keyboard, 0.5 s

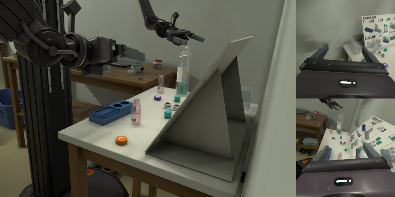R -61 96 573, 60 24 76, 79 -32 -52, 110. L 214 71 1106, 63 18 -75, -77 10 -62, 110. Base. Camera 289, 2 31 95, 100 -5 0

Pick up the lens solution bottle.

R> a3 r1 L> a3 r1 B 15 7 0.0
